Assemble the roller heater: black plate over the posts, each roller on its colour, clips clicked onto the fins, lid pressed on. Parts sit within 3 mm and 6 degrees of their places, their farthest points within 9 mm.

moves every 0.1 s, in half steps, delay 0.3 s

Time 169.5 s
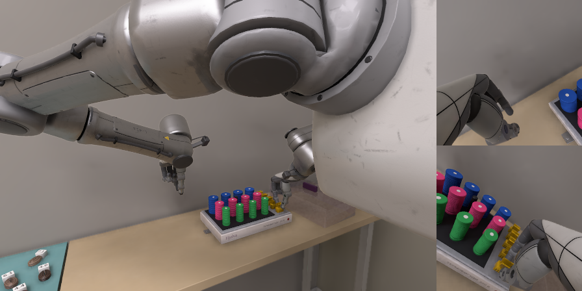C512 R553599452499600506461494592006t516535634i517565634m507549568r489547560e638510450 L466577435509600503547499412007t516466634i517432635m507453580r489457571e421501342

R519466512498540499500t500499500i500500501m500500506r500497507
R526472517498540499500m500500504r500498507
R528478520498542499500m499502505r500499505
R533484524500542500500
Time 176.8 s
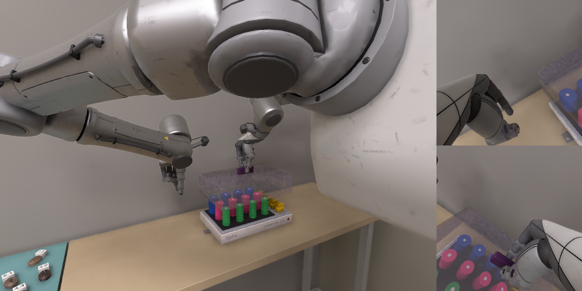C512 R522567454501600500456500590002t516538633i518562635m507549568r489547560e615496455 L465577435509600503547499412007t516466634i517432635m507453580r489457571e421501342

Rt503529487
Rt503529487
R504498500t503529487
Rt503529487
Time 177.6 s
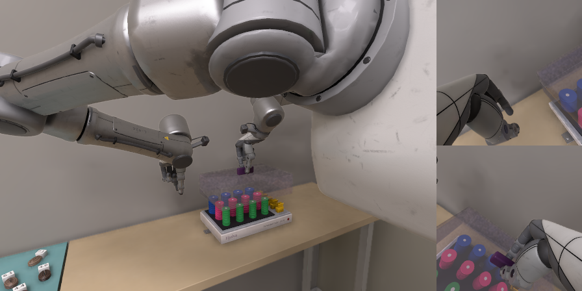C512 R522568454500600500457500590002t516538633i518562635m507549568r489547560e615496455 L465577435509600503547499412007t516466634i517432635m507453580r489457571e421501342

R502510496t503529487
R503524497504502502500t503529487
R503540497504504502500t503529487
R502552496t503529487
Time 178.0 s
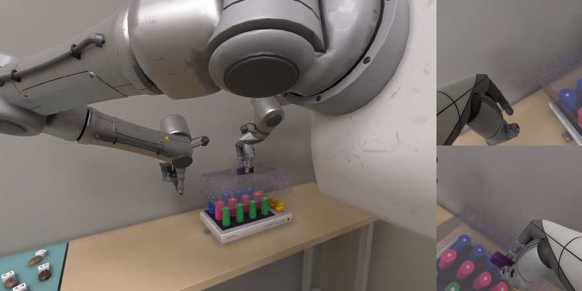C512 R522568454500600500457500590002t516538633i518562635m507549568r489547560e615496455 L465577435509600503547499412007t516466634i517432635m507453580r489457571e421501342

R501556498502502501500t503529487
R503552499t503529487
R503542497t503529487
R503528499t503529487
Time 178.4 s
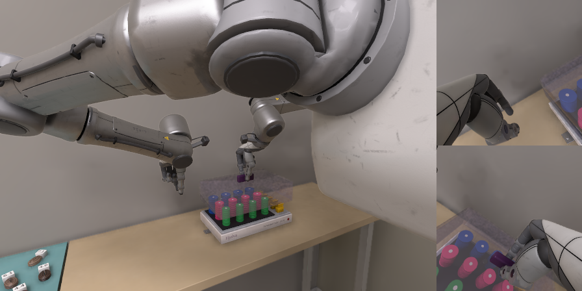C512 R522576454499600502458498591002t516538633i518562635m507549568r489547560e614501455 L465577435509600503547499412007t516466634i517432635m507453580r489457571e421501342

R503518499t503530487
R501516498t503530487
R502520496t503530487
R503526499t503530487
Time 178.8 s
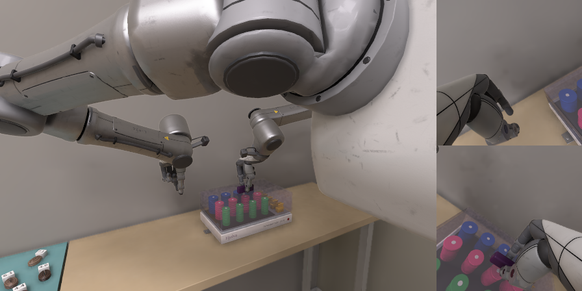C512 R522585454499600502459498591002t516538633i518562635m507549568r489547560e613507453 L465577435509600503547499412007t516466634i517432635m507453580r489457571e421501342

R503538499t503529487
R503544499t503529487i506470485
Rt503529488
R503534499t503529488
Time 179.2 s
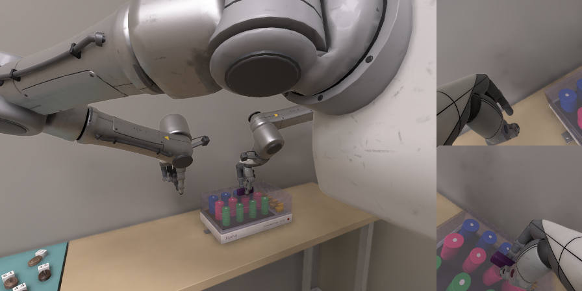C512 R522588454499600503459497591001t517538633i518562635m507549568r489547560e613509453 L466576435509600504547499412007t516466634i517432635m507453580r489457571e421500342

R504518500t503529488
R505506498t503529488
R503494497t503529488
R503490497t503529488
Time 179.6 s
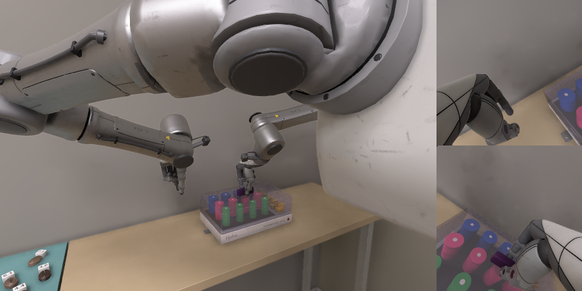C512 R522588454498600503458497591002t517537633i517562635m507549568r489547560e613509453 L466577434509600504547499412007t516466634i517432635m507453580r489457571e421501342

Rt503529488
Rt503530488
R503492497t503530487
Rt503529487
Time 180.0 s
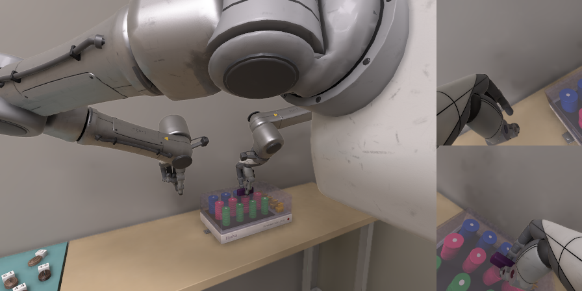C512 R522587454499600502458498591002t516537633i517561635m507549568r489547560e613508453 L465577435509600503547499412007t516466634i517432635m507453580r489457571e421501342

R503496499t501515495i503484494
R503498499t500499500i500499500
R503500497i500501500
Rt500499500
Ri500500499
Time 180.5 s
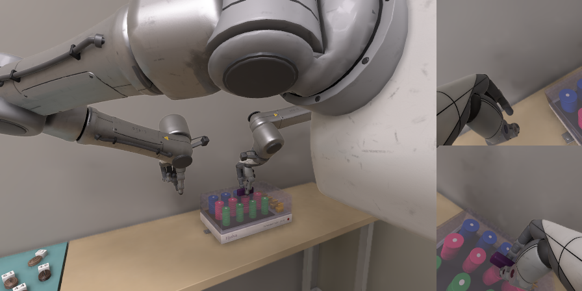C512 R522587454499600502458498591002t516537633i517562635m507549568r489547560e613508453 L465577435509600503547499412007t516466634i517432635m507453580r489457571e421500342

R503500499t500499500
Rt499495500i499504500m500500501
Rt498490500i499510500m500501504r500498505
R505494498t498489500i499514500m500499507
R509486499t498489500i500513500m500496506r500499506
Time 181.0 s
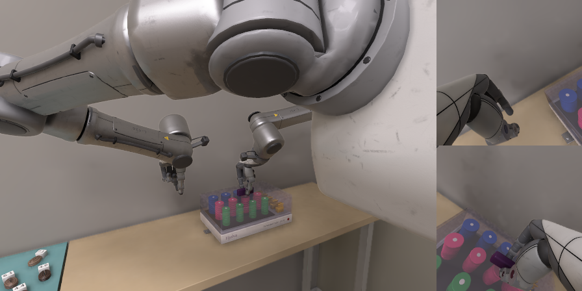C512 R522587454499600502459497591006t516535634i517565635m507549568r489547560e613508453 L465577435509600503547499412007t516466634i517432635m507453580r489457571e421501342

R522466498m500498506r500499506
R544444498498500499500m500500505r500499505
R563424500m500501504r500499504
R572416499496500498500r500499502
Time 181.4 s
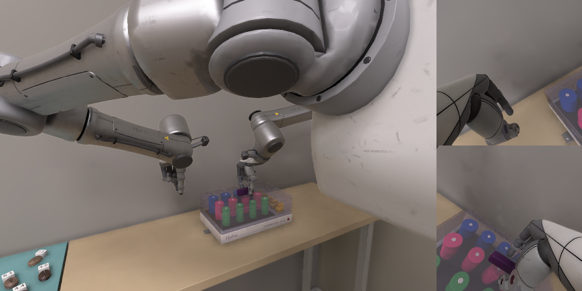C512 R523586454499600502459497591024t514522634i516580635m507546575r489545566e613507453 L465577435509600503547499412007t516466634i517432635m507453580r489457571e421501342

R564426498
R546446499m500500501
R526468500
R511486500
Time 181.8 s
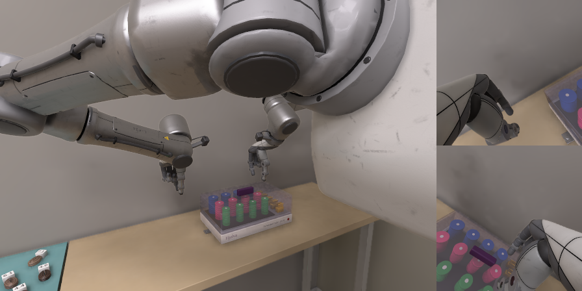C512 R535571454499600501459499591028t514520634i516581635m507547579r489544571e625497455 L466577435509600503547499412007t516466634i517432635m507453580r489457571e421501342

hold
hold
hold
hold
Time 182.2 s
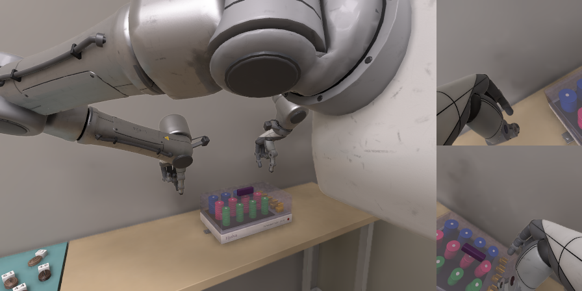C512 R540565454500600501459499591028t514520634i516581635m507547580r489543571e632491454 L465577435509600503547499412007t516466634i517432635m507453580r489457571e421501342

R502498496
hold
hold
hold
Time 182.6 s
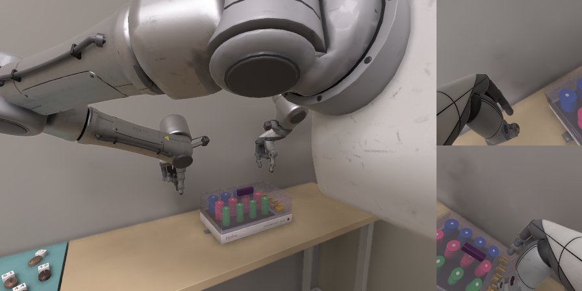C512 R540565454500600500459500591028t514520634i516581635m507547580r489543571e632491454 L466577435509600503547499412007t516466634i517432635m507453580r489457571e421501342

hold
hold
hold
hold
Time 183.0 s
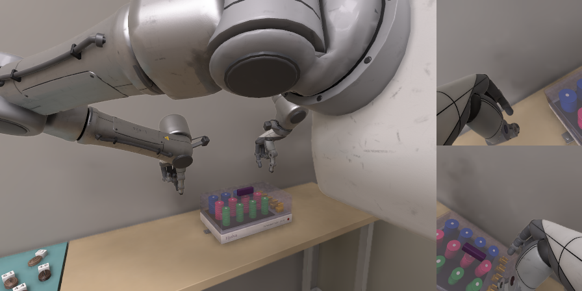C512 R540565454500600500459500591028t514520634i516581635m507547580r489543571e631491454 L465577435509600503547499412007t516466634i517432635m507453580r489457571e421501342

done
